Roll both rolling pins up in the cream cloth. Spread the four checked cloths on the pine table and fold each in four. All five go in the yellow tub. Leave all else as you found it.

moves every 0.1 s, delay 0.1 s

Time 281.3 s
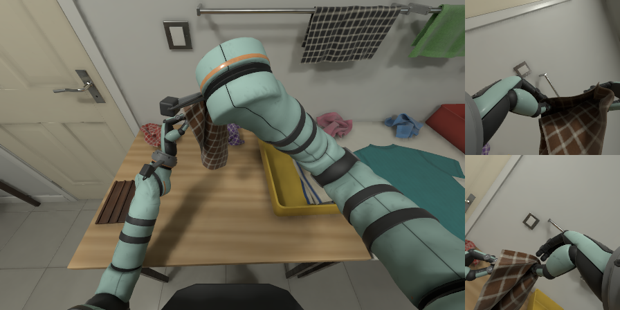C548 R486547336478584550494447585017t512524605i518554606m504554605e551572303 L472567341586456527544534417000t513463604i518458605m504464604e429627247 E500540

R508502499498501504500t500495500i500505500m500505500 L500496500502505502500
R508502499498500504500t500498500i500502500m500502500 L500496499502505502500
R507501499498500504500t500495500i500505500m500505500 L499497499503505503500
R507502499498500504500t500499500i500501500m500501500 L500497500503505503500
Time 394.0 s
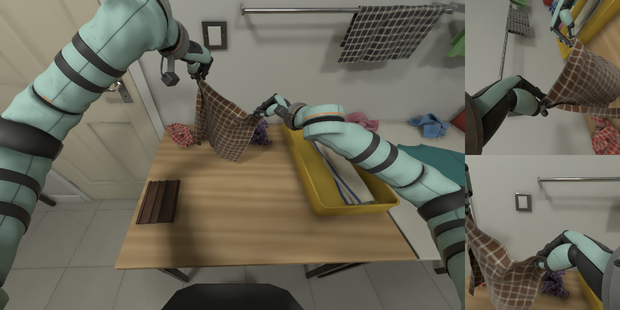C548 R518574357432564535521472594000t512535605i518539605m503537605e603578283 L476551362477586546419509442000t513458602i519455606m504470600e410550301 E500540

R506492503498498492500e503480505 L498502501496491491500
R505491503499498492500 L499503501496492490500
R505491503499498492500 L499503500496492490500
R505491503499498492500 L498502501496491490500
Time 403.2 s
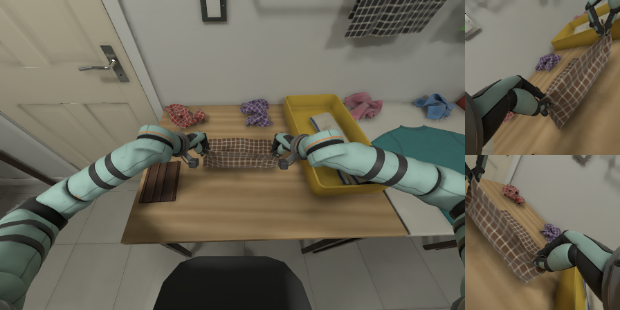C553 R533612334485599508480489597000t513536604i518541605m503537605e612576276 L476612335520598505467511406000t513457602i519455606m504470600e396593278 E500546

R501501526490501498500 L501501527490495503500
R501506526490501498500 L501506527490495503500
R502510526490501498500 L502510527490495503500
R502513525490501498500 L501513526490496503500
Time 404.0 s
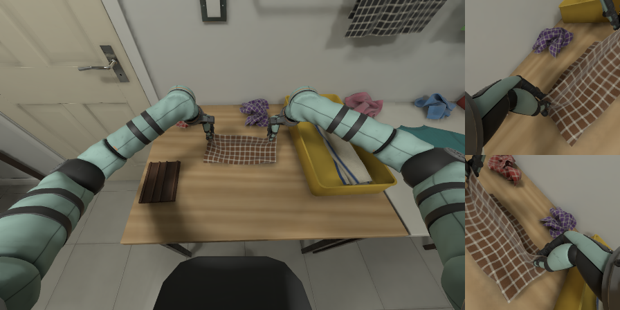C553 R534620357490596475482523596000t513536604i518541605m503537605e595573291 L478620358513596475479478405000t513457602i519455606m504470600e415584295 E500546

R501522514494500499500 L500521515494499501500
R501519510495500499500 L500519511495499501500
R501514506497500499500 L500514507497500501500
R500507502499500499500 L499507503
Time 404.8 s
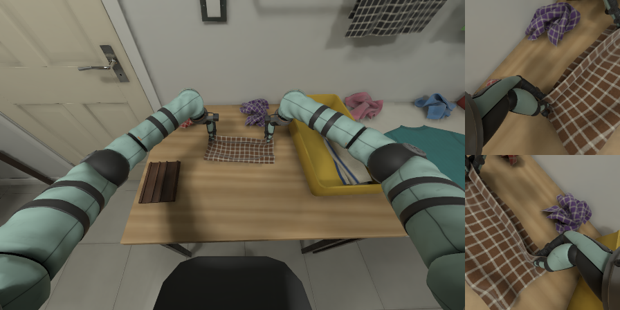C553 R535632364492593464483534592000t513536604i518541605m503537605e584576296 L478631366511593464480466408000t513457602i519455606m504470600e427583299 E500546

R500493496502500500500 L499493496502499500500
R500487493504500500500 L499487492503500500500
R500482488505500501500 L499482487505500499500
R500479485506500501500 L499479485506500499500
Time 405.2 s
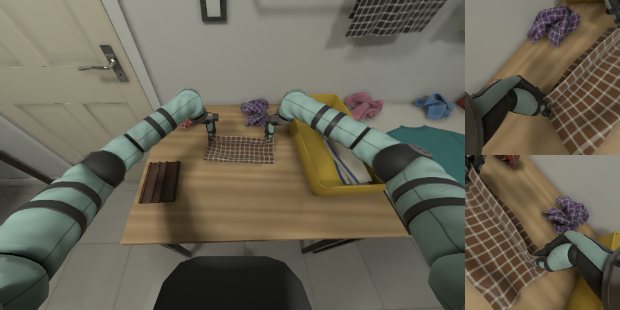C554 R535629363492594467483531593000t513536604i518541605m503537605e587575295 L478629365511594466480469407000t513457602i519455606m504470600e424583298 E500546

R500479483507500501500 L499479483507500499500
R499481482507500502500 L498481481507500499500
R499484481507500502500 L498484480507501498500
R499486479507501501500 L499486480508501498500
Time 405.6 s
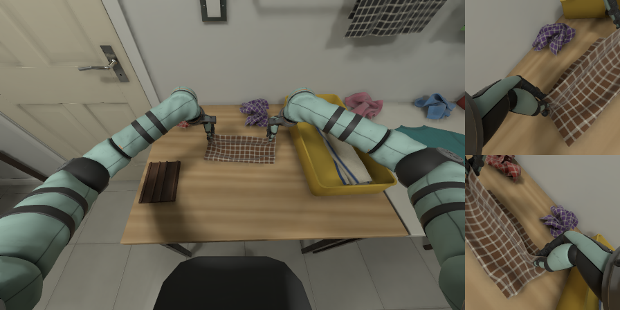C553 R534621356490597477482521596000t513536604i518541605m503537605e596573291 L478621358512596477480479404000t513457602i519455606m504470600e414585295 E500546

R499487478508501501500 L498487478508501498500
R499488477509500502500 L498488476509502498500
R499490475509500502500 L498490475508503498500
R499492476507500501500 L498492475506502498500
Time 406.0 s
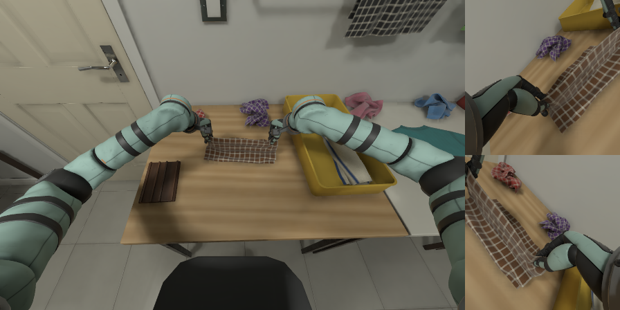C553 R534616347488599490483507598000t513536604i518541605m503537605e604573285 L477616349515598490477493403000t513457602i519455606m504470600e406587289 E500546

R499498477504500500500 L499498476504501499500
R499505478 L499505478
R500511482 L499511482
R500515488499500500500 L499514488499500500500
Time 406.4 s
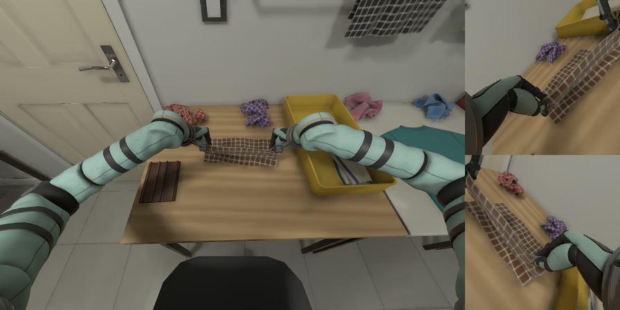C553 R533615338487599498483500599000t513536604i518541605m503537605e609575280 L477616340516599496475500403000t513457602i519455606m504470600e400590284 E500546

R500515500496500500500 L500514500496499501500
R501512513492499499500 L501512512493498501500
R502510522490499498500 L501510521490498502500
R501509525489500498500 L501509525489498503500
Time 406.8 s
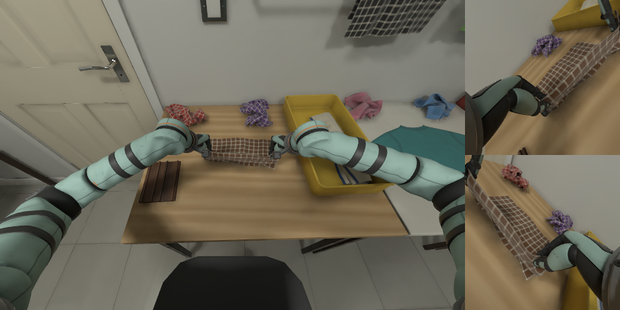C553 R533622338487599491483506598000t513536604i518541605m503537605e607577281 L477622340515598490477494403000t513457602i519455606m504470600e402592283 E500546

R501508524489500498500 L501508525490498502500
R502507522491499498500 L501508523491499501500
R501507521492499498500 L501507521492500501500
R501507522493500498500 L501507521493500502500
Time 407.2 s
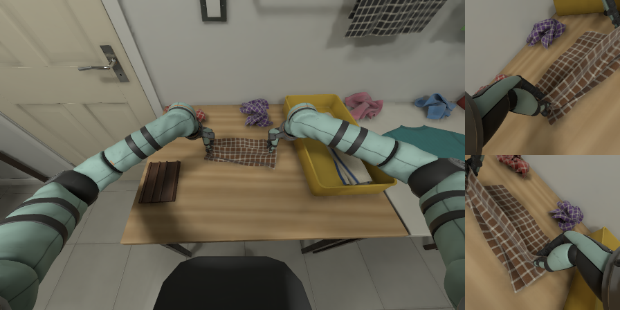C553 R534627348490596475482523596000t513536604i518541605m503537605e599576287 L478627350513596474479477405000t513457602i519455606m504470600e410589290 E500546

R501507522493500499500 L501507522493500502500
R501507521494500499500 L500506522494500501500
R501505517496500499500 L500504518495500501500
R501502511497500499500 L500502512497500501500
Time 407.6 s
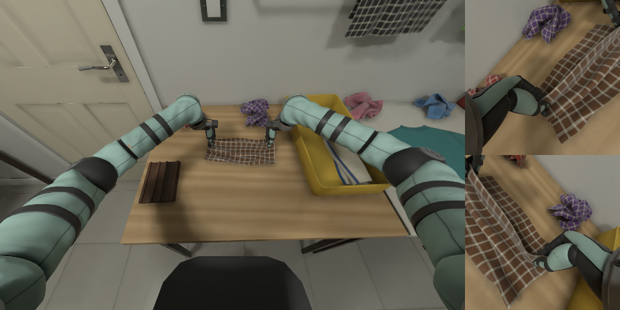C553 R534631358492593464483534592000t513536604i518541605m503537605e589576294 L478631359511593464480466408000t513457602i519455606m504470600e421585296 E500546

R501500505 L500500505
hold
R500498499
hold
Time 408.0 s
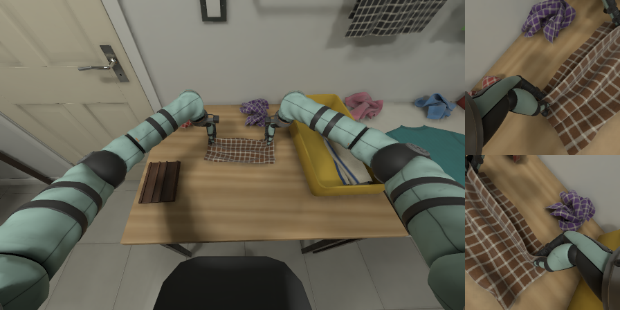C553 R535632361492592461483537591000t513536604i518541605m503537605e585576296 L478632363510591461480463409000t513457602i519455606m504470600e425583298 E500546

R500498499
hold
R500499501 L499499501
R500500503 L499500504
R500500504 L499500505
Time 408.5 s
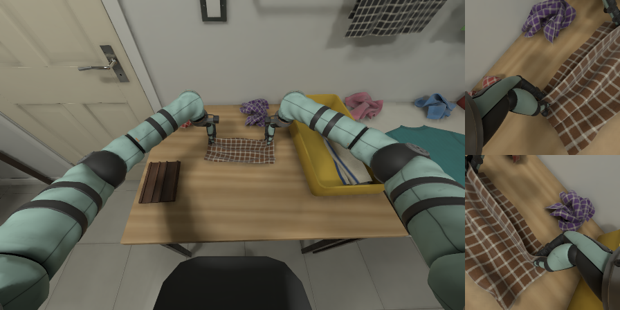C553 R535632361492592461483537591000t513536604i518541605m503537605e585576296 L478632363510592461480463409000t513457602i519455606m504470600e425583298 E500546

R500500504 L499500504
R500500502 L499499502500500500500
hold
L500498499
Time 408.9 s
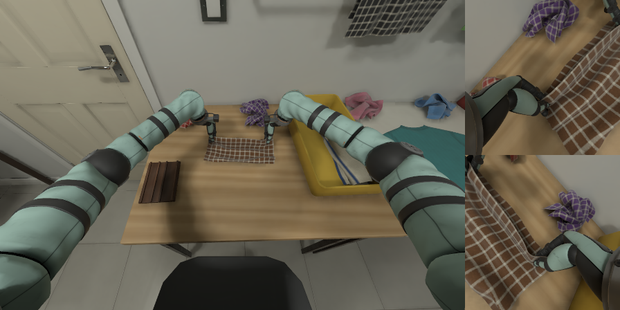C553 R535633363492592461483537591000t513536604i518541605m503537605e583576297 L478633365510591461480463409000t513457602i519455606m504470600e428582299 E500546

hold
Rt505532481i496477487m502489493 Li496525487
Rt503525487i497482490m501494495 Lt503484490i497521490m500498500
R500498499t501508496i499495497m501503498 Lt501499499i498507497m499489504
Rt500496500i500507501m500510500 Lt500510502i499498499m499488503
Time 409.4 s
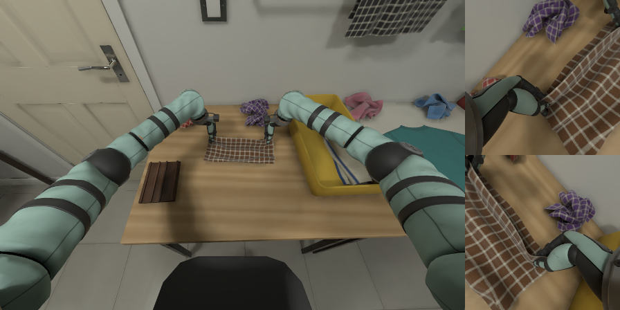C553 R535633363492592461483537591000t513537604i518541605m503538605e583576297 L478633365510591461480463409000t513457602i519454606m504470600e428582299 E500546

Rt500494500i500506500m499509500 Lt500513503i500496499m499483505
R500498499t499492501i499505499m499508500 Lt500515504i499500498m500481506
Ri499502499m499504500 Lt499516504m500480507
Rt500498500i499500500m500501500 Lt497514503i498504498m500483505
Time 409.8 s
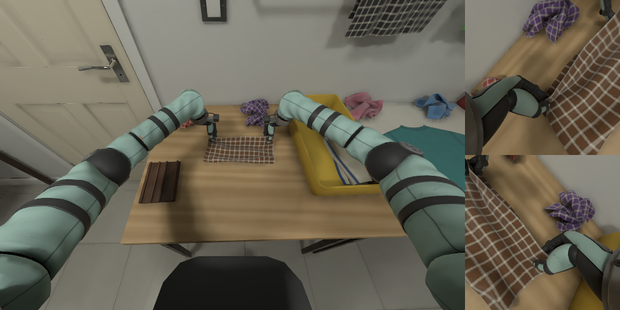C553 R535633364492592461483537591002t513532604i518547605m503547605e583576297 L478633365510591461480463409000t515462602i519449606m504460602e428582299 E500546

Rt500497500i500503500m500502500 Lt499506501i500498500m500494501
Ri500502500 Lt499501500m499501500
R500498499t500497500i500503500m500503500 L499498499t500500499i500495501m500502499
Rt500496500i500504500m500504500 L499498500t500501499i500496500m500500499
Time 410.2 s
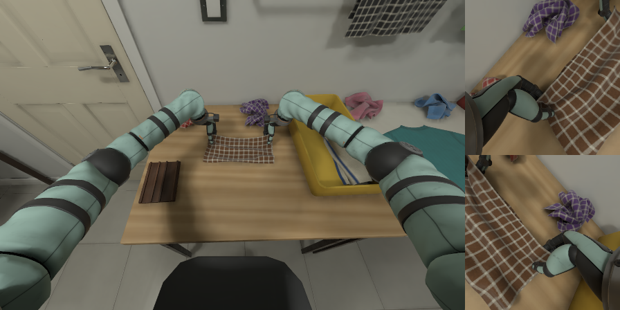C553 R535633364492592461483537591008t513529604i518550605m503550605e583576297 L478633365510591461480463409014t513474605i518451605m504446606e428582299 E500546

R500498500 Li500497500m500499499
Li500498500
Rt500497500i500503500m500503500 Lt500503500i500497500m500497500
Rt500496500i500504500m500504500 Lt500504500i500496500m500497500
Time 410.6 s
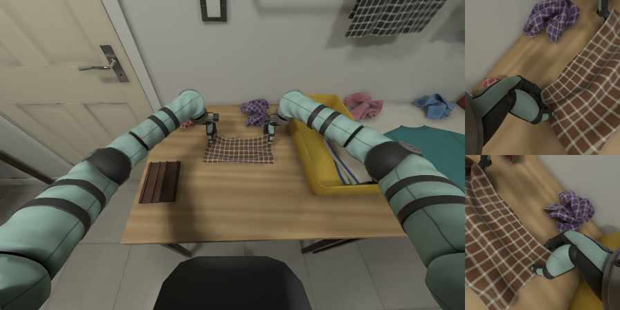C553 R535633364492592461483537591015t512525604i518553605m503553605e582576297 L478633366510591461480463409016t513475604i518447605m504446605e428582299 E500546

R500499499 L500499499t500503500m500497500
hold
Rt500498500i500502500m500502500 L499498499t500502500i500498500m500498500
Lm500498500
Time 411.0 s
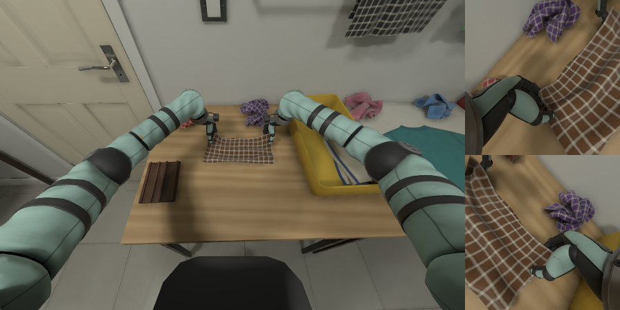C553 R535633364492592461483537591023t512521604i518557605m503557605e582576297 L478633366510591461480463409023t512478604i518443605m504443605e428582299 E500546

R500498499
L500498499
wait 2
R501494500t500499500i500501500m500501500 L498494500t500501500i500499500m500499500
R503489502t500497500i500502500m500502500 L496490502t500502500i500498500m500498500
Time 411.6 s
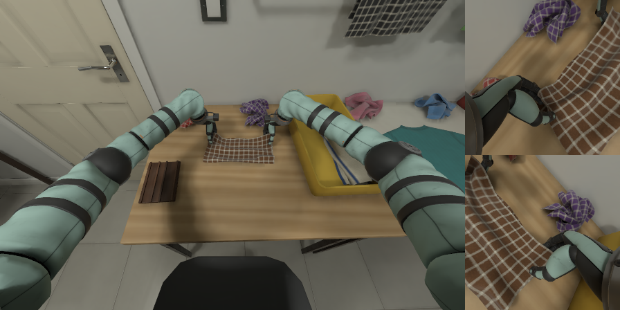C553 R535633364492592461483537591025t512521604i518558605m503558605e582576297 L478633366510591461480463409026t512480604i518442605m504441605e428582299 E500546

R504485502 L495486503
R503483502500499500500t501496500i500503500m500503500 L494483503t500503500i500497500m500497500
R501481502502498500500 L493483501502502500500
R500481500503496500500t500497500i500503500m500503500 L493483498504504500500t500503500i500497500m500498500
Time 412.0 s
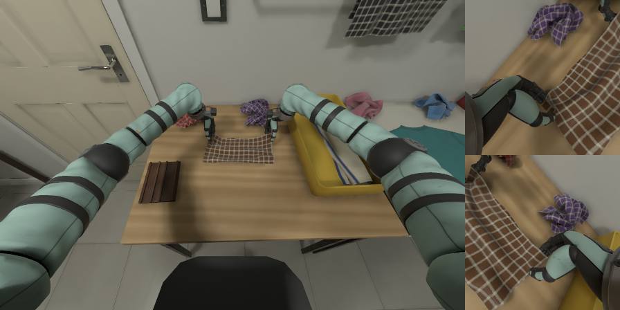C553 R536628366493592461482537591030t512518604i518561605m503561605e583573298 L476628368510591461480463409030t512482604i518439605m503439605e428579301 E500546

R498482498505494501500t500497500i500503500m500503500 L493483496506506500500t501503500i500497500m500498500
R497483498508492501500t500497500i500503500m500503500 L493484496508508500500t501503500m500498500
R497484498510489501500t500497500i500503500m500503500 L493485494510510500500t500504500i500497500m500496500
R496484498511488501500t500497500i500503500m500503500 L493486493511512500500m500497500
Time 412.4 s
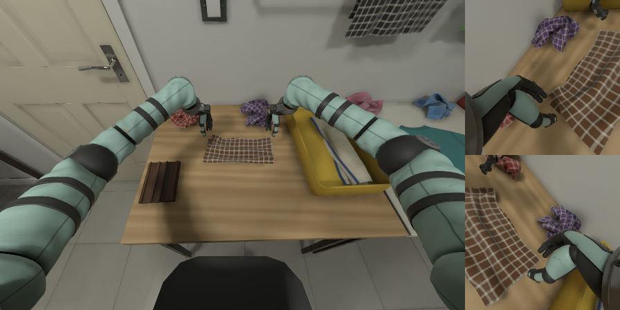C553 R536620366495595469474529592037t513515604i518564605m503564605e586571297 L473621368507595469472472408036t513485604i518436605m503436605e421579299 E500546

R495486498510489501500t500497500 L495488494509511499500t500503500i500497500m500497500
R497490498508492500500 L496491495507508500500t500502500
R498495498504496500500 L498495496504504500500
hold
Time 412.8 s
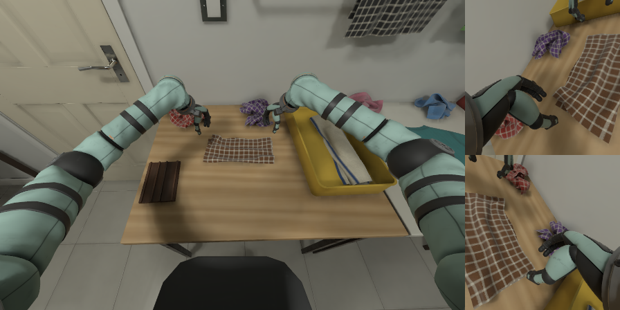C553 R535615366499598483459515590043t513511604i518567605m503567605e591571295 L471616366503598482457485411042t513488604i518433605m503433605e413581296 E500546

hold
hold
R497498500502496501500i500501500m500501500 L503498496502504500500t500501500
R494498500503493501500t500499500 L506498493503507500500i500499500m500499500
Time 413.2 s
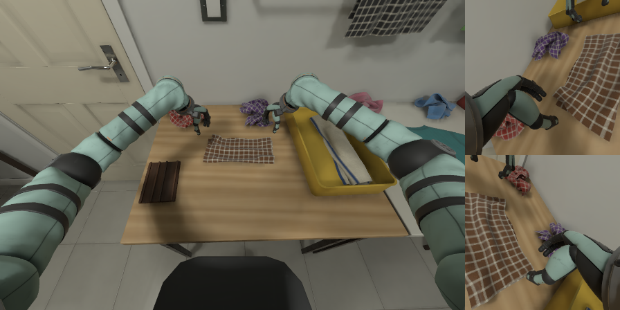C553 R534615366499599483458515590043t512511604i518567605m503567605e591571295 L470616366503598483456486411043t512489604i518433605m503433605e413581296 E500546

R492499500504491500500 L509498491504510500500
R490499501505488500500i500501500m500501500 L512499490505513500500t500501500
R489499502505487501500 L513500489505514499500i500499500m500499500
R489500501504487501500t500499500i500501500m501501500 L513499489505514499500t500501500m500499500
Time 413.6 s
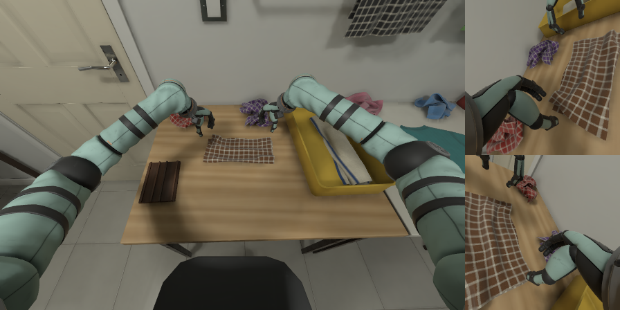C553 R531615367500599489445509583045t512510604i518568605m503568605e589573295 L474616363501599489443491418045t512489604i518432605m503432605e412583295 E500546

R488500500504487500500 L513499490504514500500
R488500501504487500500i500501500m500501500 L513499490503514500500t500501500i500499500m500499500
R488500501504487501500 L513500490503514499500
R489501500503487501500 L513500491503514499500
